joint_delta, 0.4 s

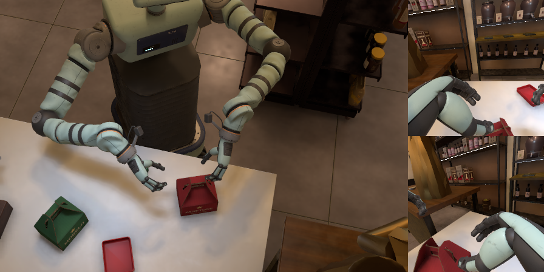R joints 53 61 -17 111 78 -69 103, 616 -186 201, 23 75 -62, 95 -30 0, 40, tips 13 13 105, 18 65 105, 3 65 105. L joints 107 41 -71 75 99 -55 83, 662 -58 241, -8 -61 -79, -99 12 0, 40, tips 13 -13 105, 17 -66 105, 4 -65 105. Torso joints 149. Base. Camera 1199 -360 1581, -42 22 -88, 40 92 4

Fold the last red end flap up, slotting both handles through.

done
